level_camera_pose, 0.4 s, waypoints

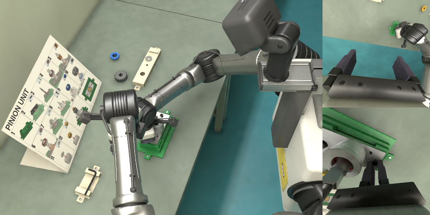R -130 1216 689, 1 100 0, 21 0 -98, 12. L -143 886 500, -4 100 8, 34 -6 94, 94. Base. Camera 1285, -5 83 56, 100 6 0
R468804422501600500521500402012 L464722375496600508534494594094 B500500500

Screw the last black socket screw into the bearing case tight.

R468804421500600500558500419027
